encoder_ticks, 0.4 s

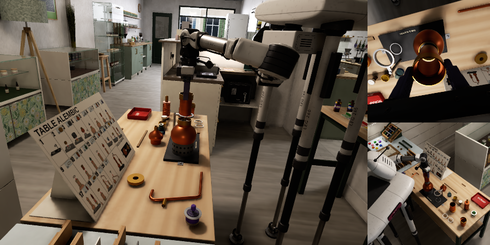R joints -60 101 74 127 72 95 132, 603 -36 273, 1 0 -100, 37 93 0, 58. Torso joints 671. Base. Camera 922 867 511, -31 -88 -35, -95 31 6
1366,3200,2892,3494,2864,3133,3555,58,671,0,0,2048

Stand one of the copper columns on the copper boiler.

1366,3190,2911,3502,2884,3123,3553,48,671,0,0,2048
